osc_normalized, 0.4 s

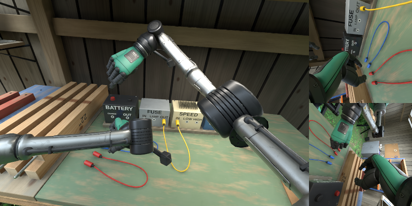R 652 -49 256, 40 44 -80, -74 67 0, 16, tips 16 25 124, 15 69 125, 7 43 74, -10 40 66, -21 39 59. L 521 -17 91, 26 59 -77, -91 42 2, 17, tips 15 -24 124, 15 -69 125, 6 -44 74, -10 -40 66, -22 -40 59. Base. Head -18 21. Camera 175 -28 462, 80 -29 -52, -30 -95 6

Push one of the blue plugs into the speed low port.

[0.000, 0.000, 0.000, 0.000, 0.000, 0.000, 0.66, 0.000, 0.000, 0.000, 0.000, 0.000, 0.000, 0.000, 0.000, 0.000, 0.000, 0.000, 0.000, 0.000, 0.000, 0.000, 0.000, 0.000, 0.000, 0.000, 0.000, 0.000, 0.65, 0.000, 0.000, 0.000, 0.000, 0.000, 0.000, 0.000, 0.000, 0.000, 0.000, 0.000, 0.000, 0.000, 0.000, 0.000, 0.032, 0.063, 0.125, 0.000, 0.000]
